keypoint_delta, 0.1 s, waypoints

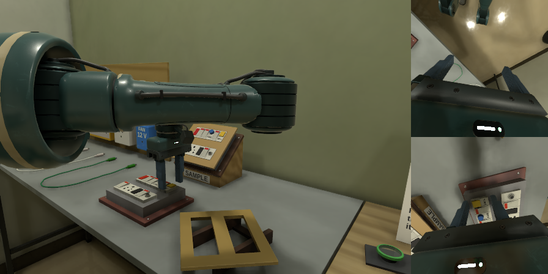R -89 270 667, 0 100 0, -65 0 -76, 49. L -587 87 616, 0 100 0, -100 0 -1, 110. Base. Camera 1116, 0 22 97, 100 0 0

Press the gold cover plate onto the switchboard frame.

R515486477505500496496500505 L501500500500500501500500501 B500500500
